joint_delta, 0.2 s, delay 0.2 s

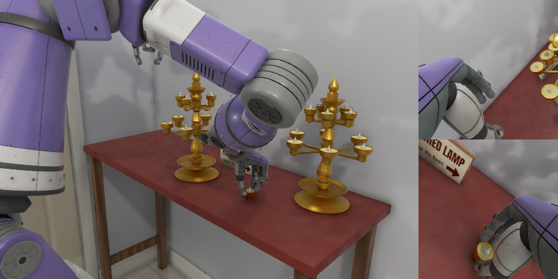R joints 37 67 -59 116 3 -57 89, 398 -302 31, 5 -1 -100, 96 -28 5, 26, tips 15 25 124, 24 66 125, 6 66 125, -10 41 66. L joints 107 54 -73 114 76 -70 26, 506 130 353, 1 0 -100, -83 56 0, 43, tips 15 -18 124, 24 -76 126, 7 -75 125, -10 -40 66. Torso joints 464. Base. Camera -406 -649 431, 82 49 -29, 51 -86 1

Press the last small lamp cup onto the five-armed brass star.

R501503501505503497499483t502525493i499489497m499487495r500500495 L500500500500500500500499t500500500i500500500m499500500r500500500
